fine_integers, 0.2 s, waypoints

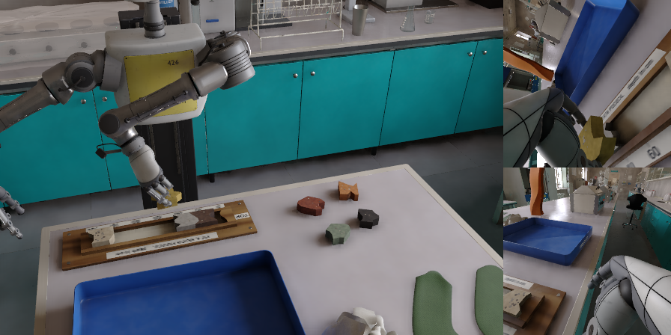R 532 -432 972, -4 50 -86, 100 0 -5, 56, tips 11 2 134, 16 100 136, 7 47 80, -11 44 71. L 518 -61 967, -14 47 -87, -99 -12 9, 34, tips 13 -14 134, 16 -80 135, 7 -48 68, -11 -47 60. Base. Camera 1639 -133 1799, -80 23 -56, 27 96 0
53197,-43241,97218,-19216,-18941,-4733,5576,1059,176,13394,1644,10027,13567,673,4715,7993,-1057,4352,7082,51823,-6146,96691,-20762,18831,6266,3419,1259,-1392,13374,1633,-8018,13500,681,-4845,6763,-1064,-4696,6028,0,0,0

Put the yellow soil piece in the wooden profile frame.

53188,-43199,97207,-19217,-18938,-4730,5637,1107,172,13398,1649,10002,13561,674,4711,7917,-1059,4351,7091,51992,-2881,96612,-20319,19215,6293,1864,1063,-3609,13064,1832,-5884,13021,680,-4797,6801,-1063,-4636,6042,26,-53,1
